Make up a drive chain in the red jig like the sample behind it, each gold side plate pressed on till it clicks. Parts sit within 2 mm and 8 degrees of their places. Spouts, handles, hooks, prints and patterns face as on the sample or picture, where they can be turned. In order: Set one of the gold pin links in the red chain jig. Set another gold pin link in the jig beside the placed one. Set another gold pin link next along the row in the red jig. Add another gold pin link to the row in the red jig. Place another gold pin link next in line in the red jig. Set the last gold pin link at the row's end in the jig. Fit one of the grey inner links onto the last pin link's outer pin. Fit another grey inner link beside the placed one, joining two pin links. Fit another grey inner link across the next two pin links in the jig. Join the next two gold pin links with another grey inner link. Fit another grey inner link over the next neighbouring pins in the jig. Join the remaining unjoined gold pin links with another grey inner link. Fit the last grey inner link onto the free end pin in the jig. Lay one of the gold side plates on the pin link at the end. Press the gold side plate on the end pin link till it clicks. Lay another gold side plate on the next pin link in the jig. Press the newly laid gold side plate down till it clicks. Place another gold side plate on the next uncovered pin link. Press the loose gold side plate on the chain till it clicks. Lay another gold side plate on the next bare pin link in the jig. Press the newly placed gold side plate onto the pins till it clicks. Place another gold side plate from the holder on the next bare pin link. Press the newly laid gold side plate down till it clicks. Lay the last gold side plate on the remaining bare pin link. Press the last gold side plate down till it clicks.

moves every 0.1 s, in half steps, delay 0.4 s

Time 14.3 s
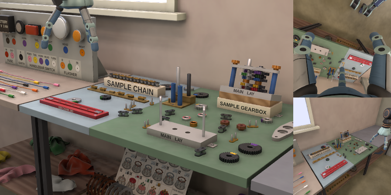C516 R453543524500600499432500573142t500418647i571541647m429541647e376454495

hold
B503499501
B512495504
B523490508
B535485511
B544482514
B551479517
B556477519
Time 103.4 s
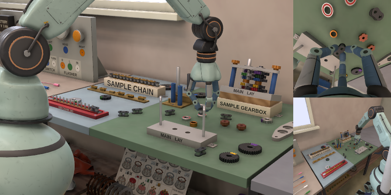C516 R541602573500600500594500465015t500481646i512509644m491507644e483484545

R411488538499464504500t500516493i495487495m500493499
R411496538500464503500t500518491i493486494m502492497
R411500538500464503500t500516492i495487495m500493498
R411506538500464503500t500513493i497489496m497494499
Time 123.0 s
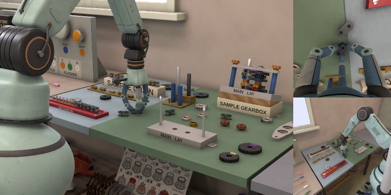C516 R488616613500600500478500598023t500481647i517510647m483510647e461484568

R500498500t500512495i492491495m505494497
R500490500i494490496m502494498
R500480500i495489496
R500462500t500513494
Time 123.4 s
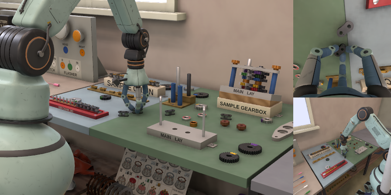C516 R488616613500600500478500598015t500482646i512510644m490508644e461484568

R500450500
R500456500
R500472500i495488495m502494498
R499486502
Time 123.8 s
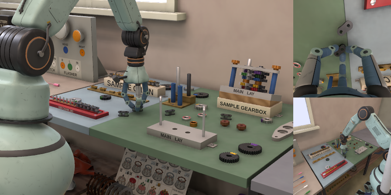C516 R488613613500600500478500598015t500481647i512510645m490508644e461483567

Rt500514493m501494499
R500500500
hold
Rt500515493i496488496m500493499
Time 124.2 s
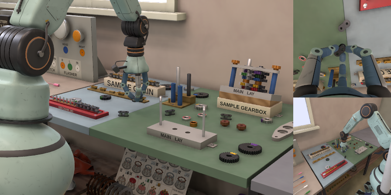C516 R488605613500600500478500598015t500481647i512509645m490508644e458478563

B500505500
B501513500
B502521500
B503526500
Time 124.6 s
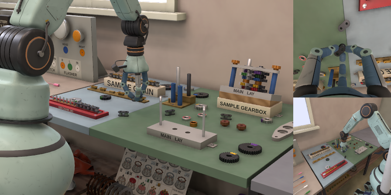C516 R488605613500600500478500598015t500481647i513509645m490508645e458478563

Rm499493498 B503527500
B502524501
B501516501
B501507500
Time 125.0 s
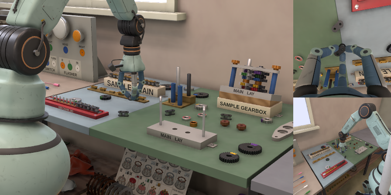C516 R483605617500600500478500598016t500481647i513509645m490507645e454478567

hold
hold
hold
hold
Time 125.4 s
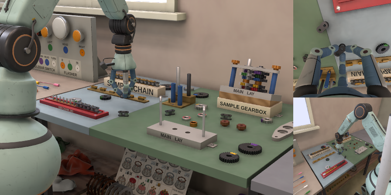C516 R476605624500600500478500598016t500481647i513509645m489507644e447478574

hold
hold
R487500500500502500500
R469498502500506500500
